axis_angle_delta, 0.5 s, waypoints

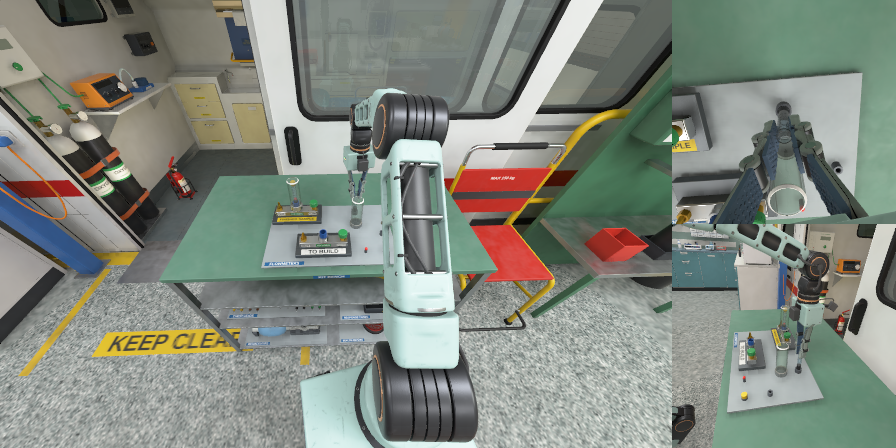R 641 -106 109, 0 0 -100, 0 -100 0, 16. Camera -1 117 630, 69 -16 -71, -22 -98 0

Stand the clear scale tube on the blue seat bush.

position: -0.9 1.1 13.0; gripper: 1.1
